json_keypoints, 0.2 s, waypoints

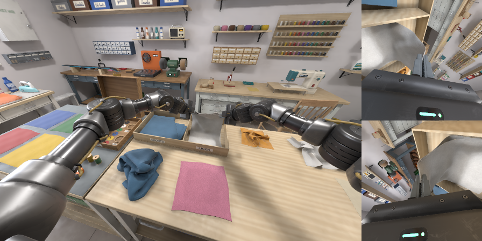R 814 -83 1043, 73 37 -57, -62 0 -79, 3. L 815 94 1043, 73 -38 -57, 62 0 79, 3. Base. Camera 138 20 1448, 80 19 -57, 23 -97 0
{"right": {"points": [726.3, -128.2, 1111.3, 820.9, -83.4, 1051.6, 806.9, -83.3, 1033.7]}, "left": {"points": [728.0, 139.5, 1111.7, 822.0, 93.6, 1051.8, 808.0, 93.7, 1034.0]}, "base": [0.0, 0.0, 0.000]}

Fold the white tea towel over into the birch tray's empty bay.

{"right": {"points": [725.4, -129.1, 1110.5, 819.4, -84.2, 1050.1, 807.1, -84.2, 1034.3]}, "left": {"points": [727.3, 139.7, 1110.7, 821.0, 94.2, 1050.1, 808.5, 94.4, 1034.1]}}
